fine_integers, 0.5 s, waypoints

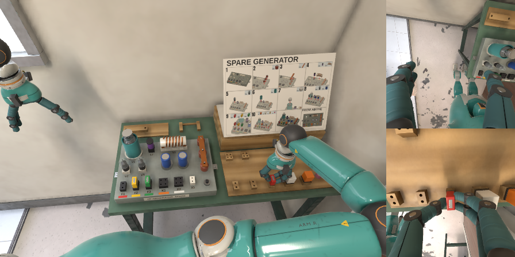R 322 -506 871, -1 0 -100, -9 -100 0, 10, tips 0 -14 144, 12 13 146, -12 13 146. L 507 215 1110, 0 0 -100, 0 -100 0, 126, tips 0 75 145, 12 -74 147, -12 -74 147. Base. Camera -43 -159 1621, 65 -10 -75, -17 -99 -1
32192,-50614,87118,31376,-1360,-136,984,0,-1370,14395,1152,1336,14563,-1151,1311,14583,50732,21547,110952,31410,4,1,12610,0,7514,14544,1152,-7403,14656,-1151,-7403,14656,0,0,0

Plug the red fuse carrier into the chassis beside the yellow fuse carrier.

32518,-48217,90558,31378,-1359,-137,0,0,1584,12604,1152,-1064,13363,-1152,-1089,13383,50722,21557,110974,31410,4,1,12610,0,7514,14544,1151,-7403,14656,-1152,-7403,14656,5,-11,0
